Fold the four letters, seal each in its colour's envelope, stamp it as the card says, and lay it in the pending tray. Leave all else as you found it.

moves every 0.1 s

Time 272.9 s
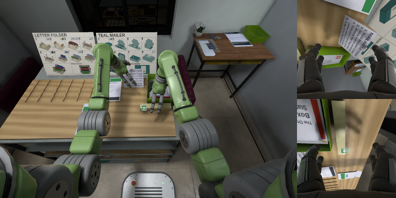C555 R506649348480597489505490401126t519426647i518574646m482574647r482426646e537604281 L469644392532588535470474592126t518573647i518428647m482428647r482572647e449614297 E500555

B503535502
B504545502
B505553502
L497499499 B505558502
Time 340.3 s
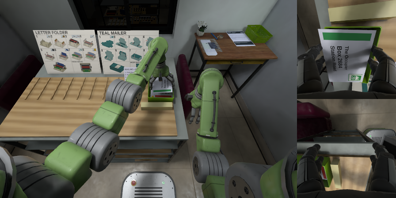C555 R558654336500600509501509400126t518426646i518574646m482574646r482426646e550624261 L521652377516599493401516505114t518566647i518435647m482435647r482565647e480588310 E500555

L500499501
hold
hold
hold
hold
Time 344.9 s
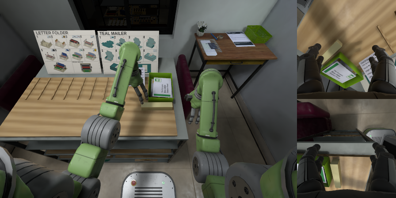C555 R558654336500600509500509400126t518426646i518574646m482574646r482426646e551624261 L481641356500600501429499570126t518573646i518427647m482428647r482572646e462603284 E500555

hold
hold
hold
hold
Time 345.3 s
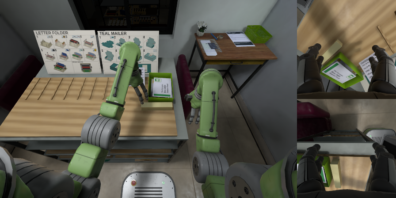C555 R558654336500600509500509400126t518426646i518574646m482574646r482426646e551624261 L481641356500600501429499570126t518573646i518427647m482428647r482572646e462603284 E500555

hold
hold
hold
hold
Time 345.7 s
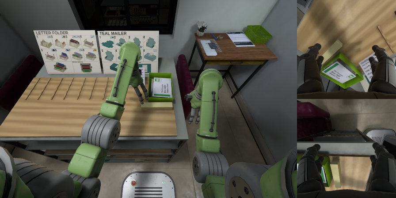C555 R558654336500600509500509400126t518426646i518574646m482574646r482426646e551624261 L481641356500600501429499570126t518573646i518427647m482428647r482572646e462603284 E500555

done
